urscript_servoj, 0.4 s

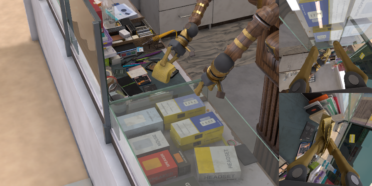R joints 88 78 60 115 1 17 -3, 505 -336 143, 78 31 -54, 53 13 84, 4. L joints 142 -8 9 101 -130 37 72, 490 45 260, 9 -49 -87, 98 18 1, 45. Torso joints 439. Camera 1175 1350 1365, -24 -76 -61, -94 34 -5
servoj([1.5416, 1.3655, 1.0437, 2.0138, 0.0172, 0.3036, -0.0489]) # right
rq_move(245) # right
servoj([2.4720, -0.1315, 0.1624, 1.7684, -2.2746, 0.6492, 1.2556]) # left
rq_move(139) # left
set_torso([0.439])

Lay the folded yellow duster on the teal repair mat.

servoj([1.4548, 1.2249, 1.0716, 2.0162, 0.0537, 0.7340, 0.1205]) # right
rq_move(255) # right
servoj([2.4722, -0.1310, 0.1628, 1.7694, -2.2744, 0.6493, 1.2554]) # left
